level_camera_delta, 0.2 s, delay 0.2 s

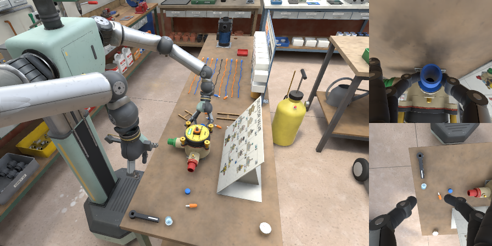R -177 568 436, 1 100 0, 22 0 97, 47, tips 0 -33 145, 23 103 129, 0 31 146, -23 100 131. L 61 800 884, -17 74 -65, 97 0 -24, 26, tips 0 23 144, 23 -89 140, 0 -21 146, -23 -89 140. Base. Camera 857, -3 65 76, 100 5 0

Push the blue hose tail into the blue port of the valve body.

R500500499500500500501t500499500i500500500m500500500r500502498 L498500499500500500504t500502499i500501500m500498500r500500500 B500500500
